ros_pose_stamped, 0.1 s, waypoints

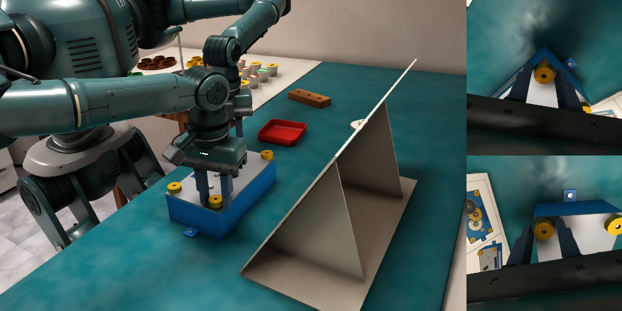R 447 -96 82, -1 0 -100, -99 -17 1, 34. L 350 95 82, 0 0 -100, 83 55 0, 34. Base. Camera 806 -548 487, -50 72 -49, 84 54 -7
right_pose: {position: {x: 0.4467, y: -0.0964, z: 0.0817}, orientation: {x: 0.763, y: -0.646, z: -0.007, w: 0.003}}
right_gripper: {position: 0.0335}
left_pose: {position: {x: 0.3503, y: 0.0954, z: 0.0821}, orientation: {x: -0.472, y: -0.882, z: 0.002, w: 0.000}}
left_gripper: {position: 0.0341}
base: {forward: 0.0000, left: 0.0000, turn_left: 0.000}

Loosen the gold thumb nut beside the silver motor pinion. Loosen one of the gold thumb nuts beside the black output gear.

right_pose: {position: {x: 0.4472, y: -0.0969, z: 0.0819}, orientation: {x: 0.676, y: -0.737, z: -0.007, w: 0.002}}
right_gripper: {position: 0.0215}
left_pose: {position: {x: 0.3502, y: 0.0947, z: 0.0828}, orientation: {x: -0.586, y: -0.810, z: 0.002, w: 0.000}}
left_gripper: {position: 0.0211}
base: {forward: 0.0001, left: -0.0001, turn_left: 0.000}
